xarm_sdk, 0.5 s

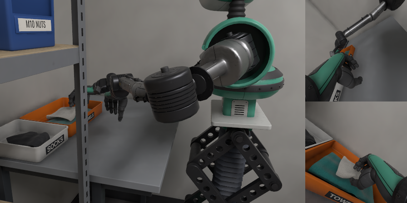R 689 -72 84, 41 0 -91, 91 2 41, 30, tips 15 24 124, 21 70 126, 4 70 126, -13 70 122, -27 72 109. L 419 75 131, 12 -20 -97, -46 86 -23, 33, tips 15 -23 124, 21 -71 126, 5 -71 125, -12 -71 121, -28 -73 109. Base. Camera 106 942 470, 20 -94 -29, -97 -22 5
right.set_servo_cartesian([688.6, -72.5, 84.1, 156.0, 0.5, 91.1])
right.set_gripper_position(269)
right.move_thumb(15.1, 24.2, 124.3)
right.move_index(20.8, 69.5, 125.5)
right.move_middle(4.1, 69.7, 125.5)
right.move_ring(-12.7, 69.9, 121.7)
right.move_little(-27.3, 72.1, 109.4)
left.set_servo_cartesian([419.0, 75.2, 130.7, -166.5, 0.4, -151.7])
left.set_gripper_position(288)
left.move_thumb(15.5, -23.2, 124.4)
left.move_index(20.9, -70.6, 125.7)
left.move_middle(4.5, -70.9, 125.3)
left.move_ring(-12.2, -71.3, 121.4)
left.move_little(-27.6, -72.6, 109.0)
base.move(0.0, 0.0, 0.0)

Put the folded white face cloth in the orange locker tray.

right.set_servo_cartesian([719.2, -153.0, 113.5, 157.7, -3.3, 103.9])
right.set_gripper_position(271)
right.move_thumb(15.2, 24.3, 124.3)
right.move_index(20.8, 69.4, 125.5)
right.move_middle(4.0, 69.8, 125.5)
right.move_little(-28.0, 71.3, 109.1)
left.set_servo_cartesian([418.9, 75.1, 130.7, -166.5, 0.4, -151.7])
left.move_thumb(15.4, -22.4, 124.1)
left.move_index(21.0, -70.8, 125.8)
left.move_middle(4.3, -71.3, 124.5)
left.move_ring(-12.2, -71.5, 121.4)
left.move_little(-27.7, -72.8, 109.0)
